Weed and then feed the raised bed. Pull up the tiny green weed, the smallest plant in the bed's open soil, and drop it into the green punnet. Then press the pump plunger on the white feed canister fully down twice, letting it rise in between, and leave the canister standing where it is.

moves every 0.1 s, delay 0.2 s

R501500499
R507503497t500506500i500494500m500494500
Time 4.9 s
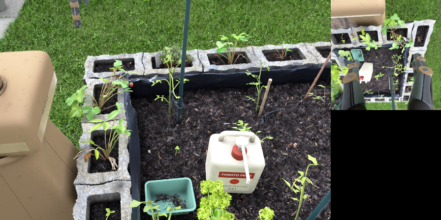C545 R443583429500600500489500599106t500437622i510562623m490562623e405516393

R517508493501501498500t500512500i500489500m500489500
R528514489501502497500i500489500m500489500
R537518486501502496500t500510499i500490499m500490499
R542521484501502495500t500507499i500490499m500490499
R543523483501502495500t500506500i500489500m500489500
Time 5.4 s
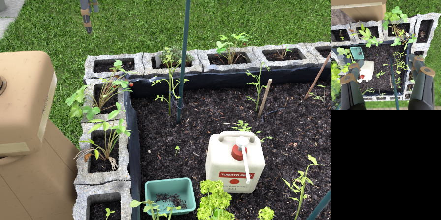C545 R454589425503600501492499600087t500449622i510550624m490550624e411519393

R543524484502502495500t500505500i500488500m500488500
R543525484502502495500t500506500i500487500m500487500
R542526484501503495500t500507500i500488500m500488500
R541526484501503494500t500508500i500488500m500488500
R541527485501502494500t500509500i500489500m500489500
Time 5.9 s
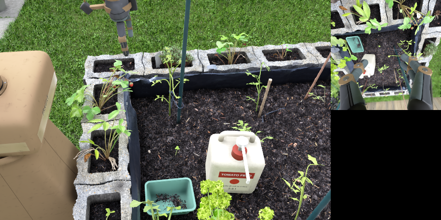C545 R477602416511599503496497600062t500457622i510534623m490534623e425527394

R541527485501502495500t500509500i500495500m500495500
R541528485501502495500t500509500i500495500m500495500
R540529485501502495500t500511500
R534525487501502495500t500503499i500496499m500496499
R527519490501502496500t500511498i500489498m500489498
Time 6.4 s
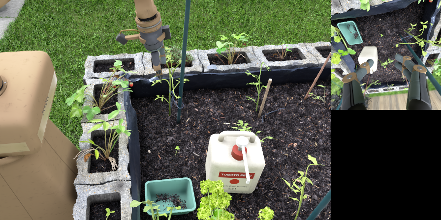C545 R499617408518598505499495600039t500470622i510524623m490524623e440544392

R517512494501501497500t500504500i500499500m500499500
R508506497t500507499i500497499m500497499
Rt500500501i500505501m500505501
R501500499
hold
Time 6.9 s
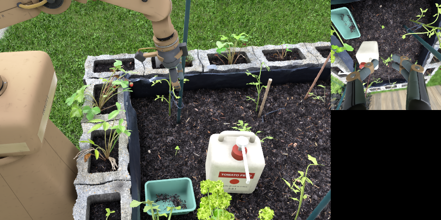C545 R507623405522597505501494600026t500478621i510519622m490519622e444553391

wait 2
R500501500
R500504500e500504500
R500509499e500509500
R500513499e500514500
R500517499e500518500
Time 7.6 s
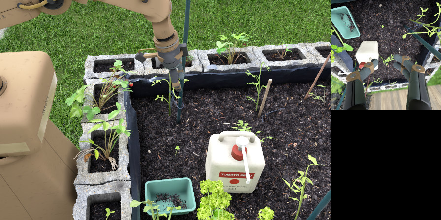C545 R507625406523597505501494600031t500477622i510522623m490522623e444556391

R500521499e500521500
R500525499e500523500
R500526500e501524500
R500524500e500522501
R500519499e500520500
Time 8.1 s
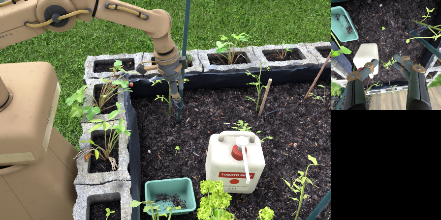C545 R507636405523597505501494600031t500477622i510522623m490522623e444567391

R500520499e500521500
R500521499e500522500
R500522500e500522500
R500522500e500522500
R500520499e500521500
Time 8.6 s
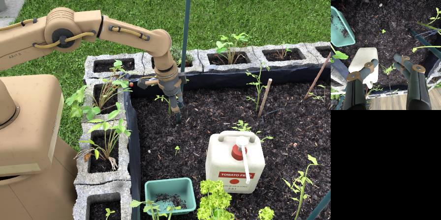C545 R507648405523597505501494600031t500477622i510522623m490522623e444579391

R500520499e500521500
R500521499e500522500
R500522500e500522500
R500522500e500522500
R500522499e500522500
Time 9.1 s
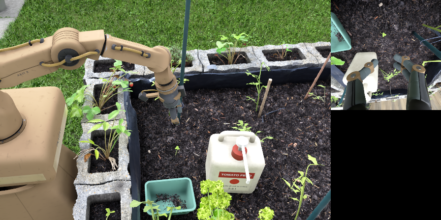C545 R507660405523597505501494600031t500477622i510522623m490522623e444591391

R500521499e500522500
R500522500e500522500
R500521500e500521500
R500520499e500521500
R500521499e500522500
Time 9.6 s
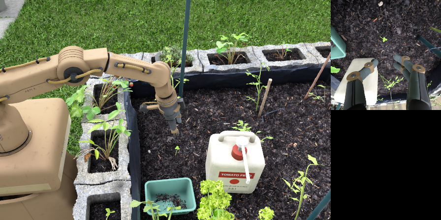C545 R507672406523597505501494600031t500477622i510522623m490522623e444603391

R500522499e500522500
R500521500e500522500
R500519500e500521500
R500517500e499519500
R500513499e499515500
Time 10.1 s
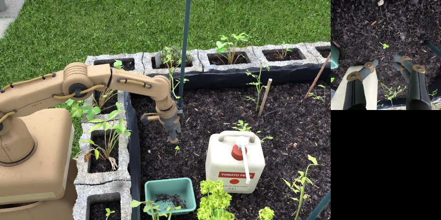C545 R507684405523597505501494600031t500477622i510522623m490522623e444615391

R500508499e500509500
hold
hold
hold
hold
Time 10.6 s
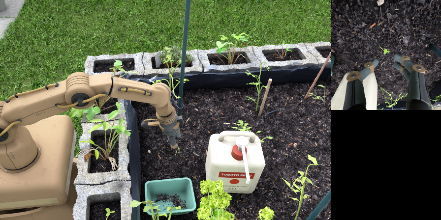C545 R507688405523597505501494600031t500477622i510522623m490522623e444619391

R502511501
R505521501
R505524501
R504521501
R502515501
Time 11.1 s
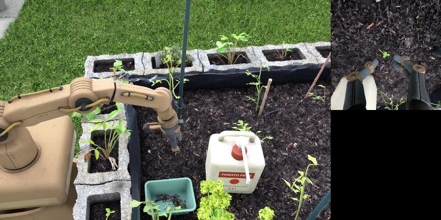C545 R508695406522597505501494600031t500477622i510522623m490522623e446626391

R501510500
hold
hold
R500500500
hold
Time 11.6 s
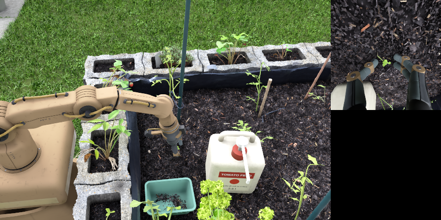C545 R509700406523597505501494600031t500477622i510522623m490522623e446630391

hold
R500500499t500503500i500497500m500497500
Rt500505500i500495500m500495500
Rt500505500
Rt500505500i500495500m500495500
Rt500505500i500495500m500495500
Rt500505500i500495500m500495500
Rt500505500i500495500m500495500
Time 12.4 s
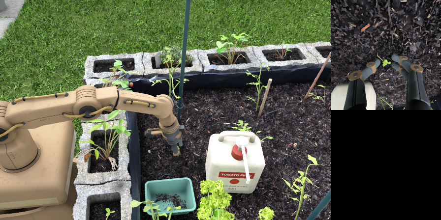C545 R509700406523597505501494600022t500482622i510518623m490518623e446630391

Rt500505500i500495500m500495500
Rt500505500i500495500m500495500
Rt500505500i500495500m500495500
Rt500499500i500495500m500495500
Rt500499500i500499500m500495500
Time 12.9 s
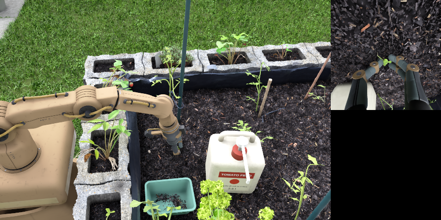C545 R509700406523597505501494600008t500488622i510511623m490511623e446630391

Rm500495500
Rt500504499i500498499m500499499
Rt500506498i500496499m500499499
R500498500
R500496500
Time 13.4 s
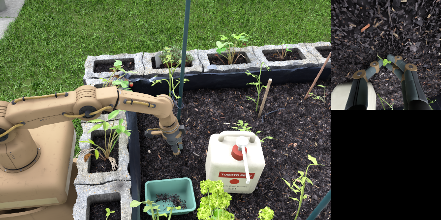C545 R509700406523597505501494600003t500489622i510509623m490505623e446630391

R500493500
R500489500m500499500
R500487499
R500484499
R500483499t500501500
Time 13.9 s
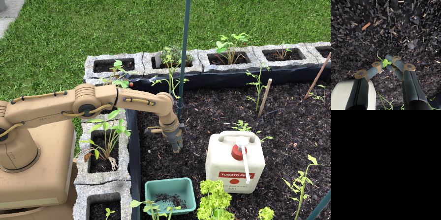C545 R509697406523597505501494600000t500494621i510505623m490505622e446627391

R500482500i500499499
R500486500
R500492499
R500496499
hold
